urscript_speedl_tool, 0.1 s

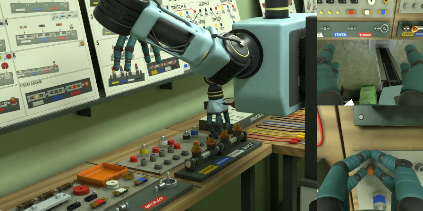R 202 572 1924, 8 100 -6, -60 0 -80, 0, tips 19 -5 131, 19 8 131, -19 13 131, -19 -13 131. L -67 209 1404, 0 100 0, 60 0 80, 112, tips 19 66 131, 19 -66 131, -19 -66 131, -19 66 131. Base. Camera 597, -1 23 97, 100 5 0

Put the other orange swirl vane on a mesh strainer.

speedl(in_tool([0.005, 0.000, -0.050, 0.00, 0.00, 0.00]), a=5) # right
rq_move(255) # right
set_thumb([0.000, 0.000, 0.000]) # right
set_index([0.000, 0.000, 0.000]) # right
set_middle([0.000, 0.000, 0.000]) # right
set_ring([0.000, 0.000, 0.000]) # right
speedl(in_tool([0.000, 0.000, 0.000, 0.00, 0.00, 0.00]), a=5) # left
rq_move(0) # left
set_thumb([0.000, 0.000, 0.000]) # left
set_index([0.000, 0.000, 0.000]) # left
set_middle([0.000, 0.000, 0.000]) # left
set_ring([0.000, 0.000, 0.000]) # left
set_base([0.000, 0.000, 0.00])
